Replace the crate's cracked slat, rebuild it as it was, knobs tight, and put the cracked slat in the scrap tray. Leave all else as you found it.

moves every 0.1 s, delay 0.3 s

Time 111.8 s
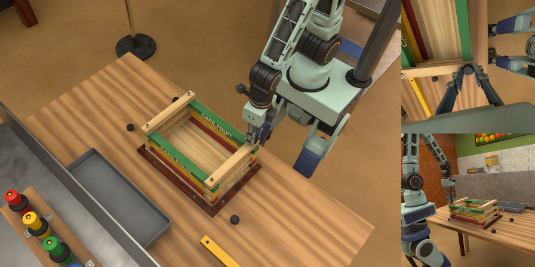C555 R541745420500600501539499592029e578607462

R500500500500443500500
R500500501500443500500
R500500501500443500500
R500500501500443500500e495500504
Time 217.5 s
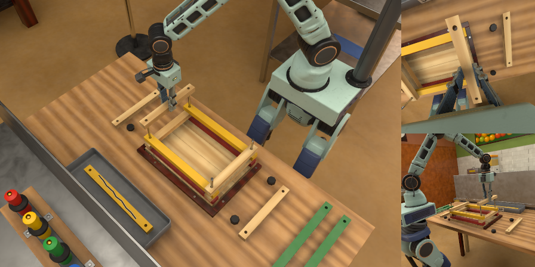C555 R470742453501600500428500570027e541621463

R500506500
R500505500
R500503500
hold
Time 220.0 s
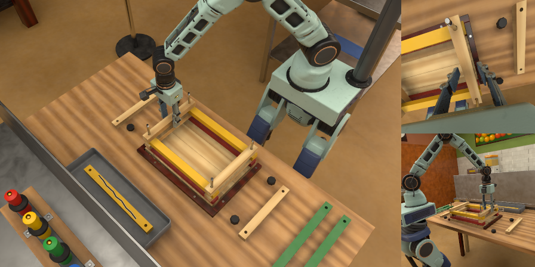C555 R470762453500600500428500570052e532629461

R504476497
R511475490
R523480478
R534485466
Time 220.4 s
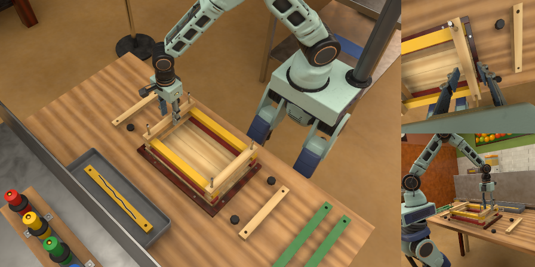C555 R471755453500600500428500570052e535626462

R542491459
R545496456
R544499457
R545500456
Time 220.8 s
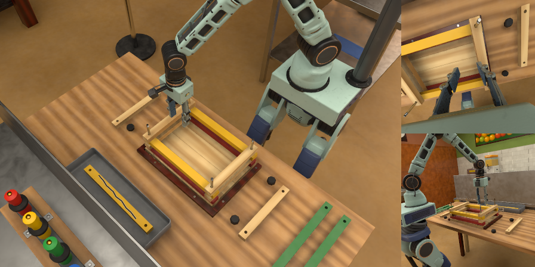C555 R484749440500600500428499570052e547619458

R544502457
R544503457
R544504456
R544505456
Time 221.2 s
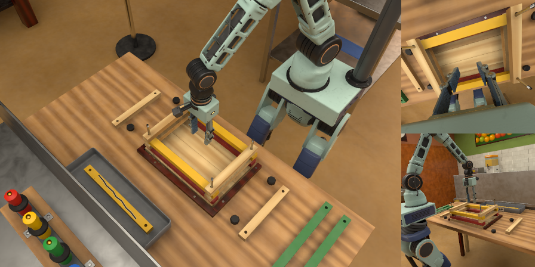C555 R503749421499600501428499570052e557615451

R544506457
R544507457
R544508457
R545509456
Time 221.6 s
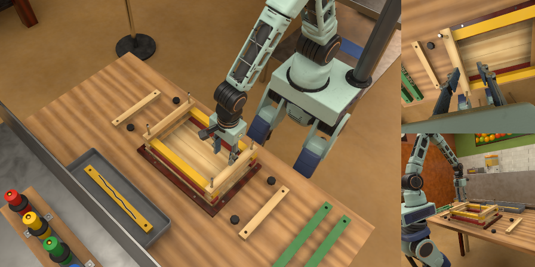C555 R522751402499600501428499570052e563615444

R544510457
R544511457
R543512458
R544514458
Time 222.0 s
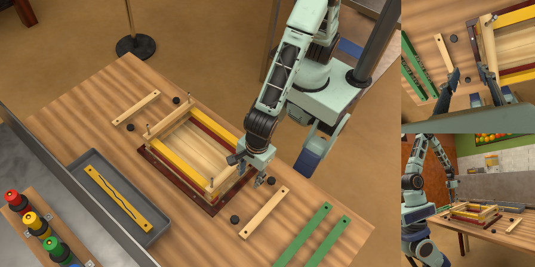C555 R541755383500600501428499570052e569618434

R543516458
R542519458
R540523461
R536528465
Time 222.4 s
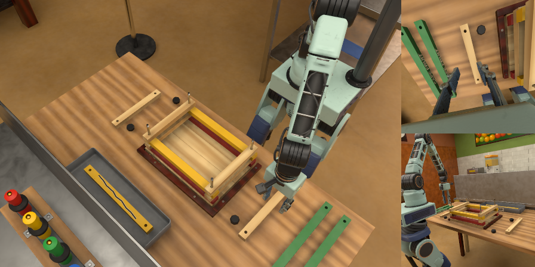C555 R560761365499600501428499570052e576625421

R527528474
R515524485
R505516493
R501506498
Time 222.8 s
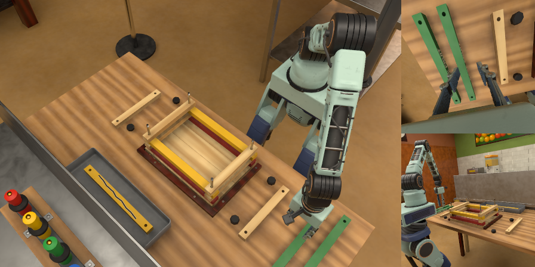C555 R575772350499600502428498570052e582636407

hold
hold
hold
R499509499
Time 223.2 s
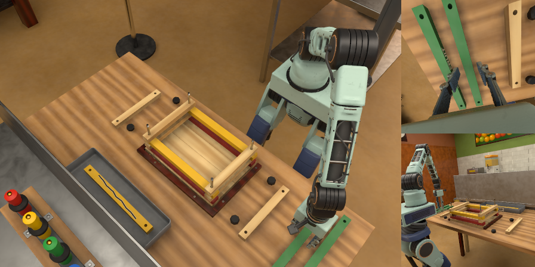C555 R577776349500600501428499570052e583639405

R499517499
R500519499
R500515499
R500509500
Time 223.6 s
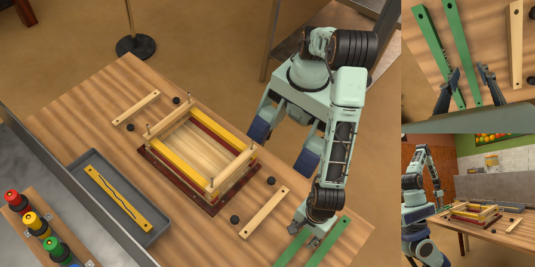C555 R576780348500600501428499570052e582641403

hold
hold
R500500500500500500460
R500500500500500500460
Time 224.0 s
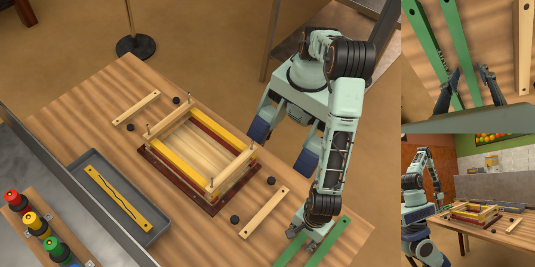C555 R576784348500600501428499570052e582644401

R500500500500500500460
R500500500500500500460
R500500500500500500468
hold
hold
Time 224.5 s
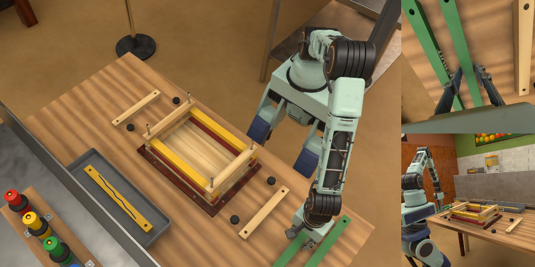C555 R576784348500600501428499570028e582644401

hold
hold
hold
R500488500
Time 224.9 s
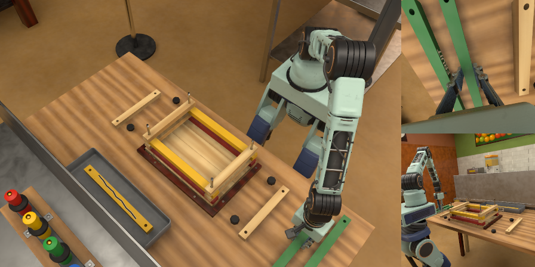C555 R576784348500600501428499570027e582644401

R500474501
R497457505500502500500
R493447511500505500500
R486446521500509500500
R480450531501514500500
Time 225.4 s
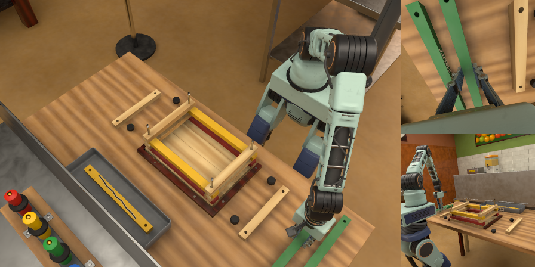C555 R576776349500600500428499570027e583637406

R475457538501518500500
R473463542501520500500
R470468546501521500500
R469472549501522500500
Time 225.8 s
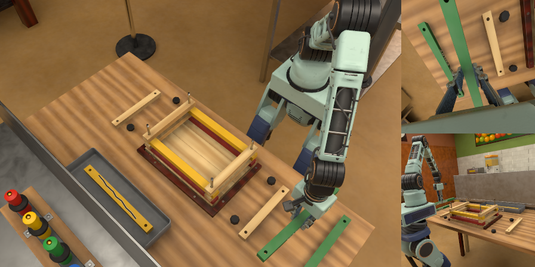C555 R570754359500600500441500581027e582621424

R468477550501523500500
R467480550501523500500
R466482551501524500500
R465484552501525500500
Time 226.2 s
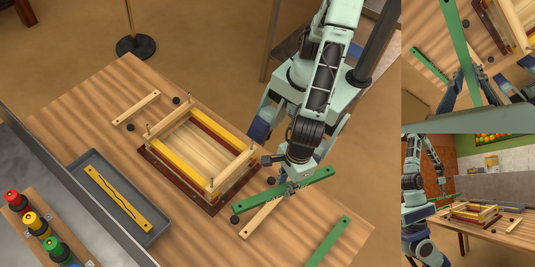C555 R557741379500600500469500595027e582611442

R466488552501524500500
R466490552501524500500
R465493553501524500500
R465496553501524501500
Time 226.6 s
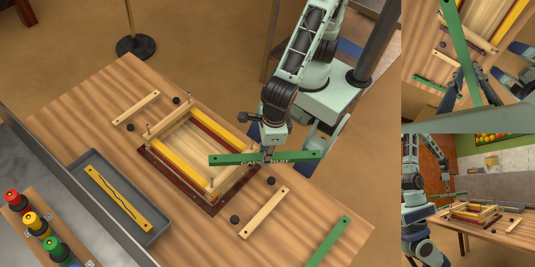C555 R543733401500600500505500600027e583607458

R465500553501525501500
R465503552501524501500
R467511549501523500500
R471518543501520500500
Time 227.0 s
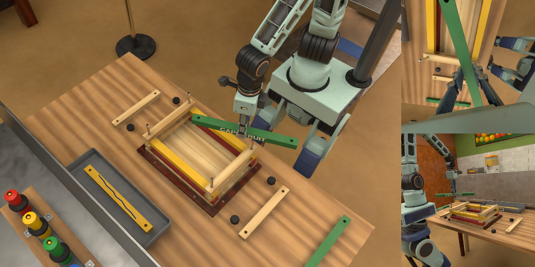C555 R528731424500600500540500592027e583606466

R481520528501513501500
R490518514501507501500
R497511504
R499504501
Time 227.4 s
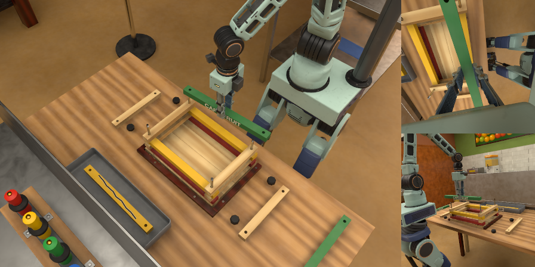C555 R515736444501600500567500574027e576607463

hold
hold
hold
R500501499
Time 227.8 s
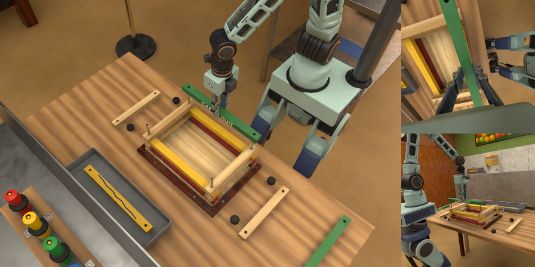C555 R514740446500600500570500572027e574607461

R499503500
R499505500
R500505500
R500505500
R500505500
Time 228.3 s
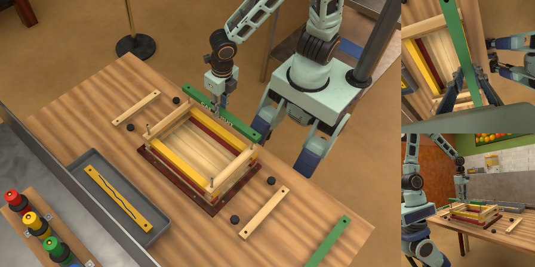C555 R514741446500600500569500572027e573608460

R500506500
R500506500
R500506500
R500505500
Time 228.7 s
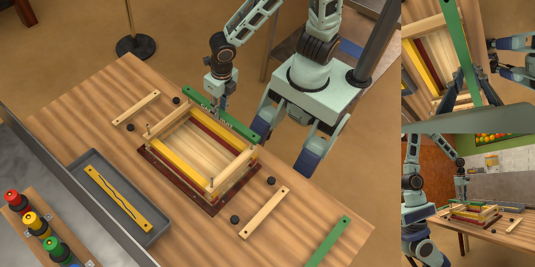C555 R514743446500600500569500572027e572608458

hold
hold
R500500501
R500497501
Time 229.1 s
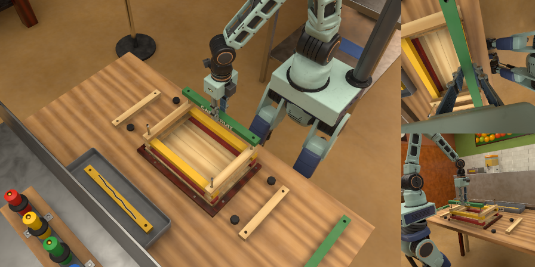C555 R514745446500600500569500572027e571609457

hold
hold
R499502500
R499505500
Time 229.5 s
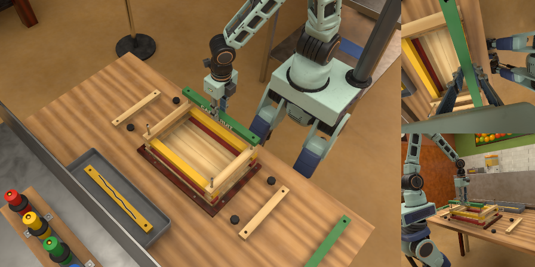C555 R514744446500600500569500572027e571609458

hold
hold
R501500500
R501497500
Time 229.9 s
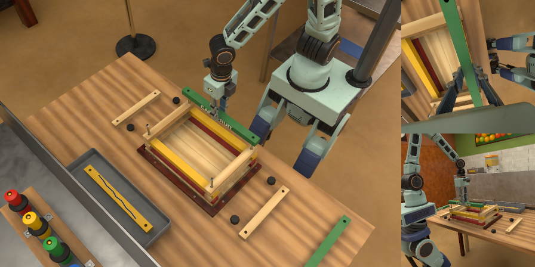C555 R514745446500600500569499572027e571609457

hold
hold
R500502500
R500505500
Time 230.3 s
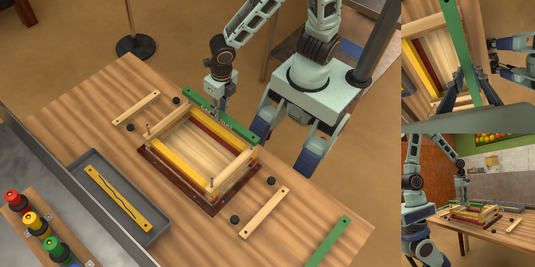C555 R514744446500600500569500572027e571609458

hold
hold
hold
R500508500
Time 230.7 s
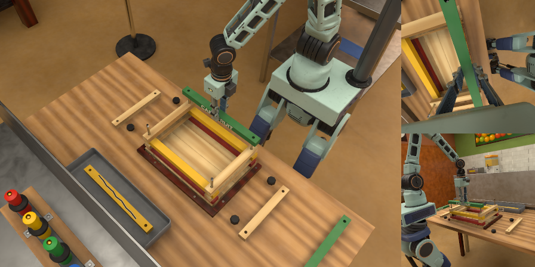C555 R514746446500600501569499572027e570609457

R500517499e490506486
R500521499
R500519500
R500514501
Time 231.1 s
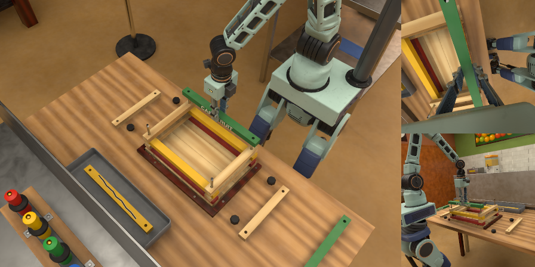C555 R514748446500600500570499572027e568610454

R500509500
R500504500
R500501500
hold
